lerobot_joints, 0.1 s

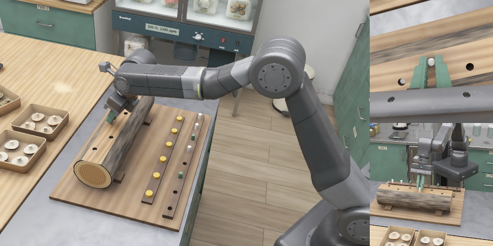R joints 61 49 54 -1 53 2, 356 -663 155, 19 -36 -92, -89 -46 -1, 11. Torso joints 451. Camera 773 69 838, -54 -55 -64, -76 65 9
{"j1.pos": 60.6, "j2.pos": 49.0, "j3.pos": 54.3, "j4.pos": -0.6, "j5.pos": 52.9, "j6.pos": 2.2, "grip.pos": 10, "t1.pos": 450.8}

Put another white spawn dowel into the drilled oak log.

{"j1.pos": 60.6, "j2.pos": 49.4, "j3.pos": 54.8, "j4.pos": -0.6, "j5.pos": 51.9, "j6.pos": 2.2, "grip.pos": 0, "t1.pos": 450.8}
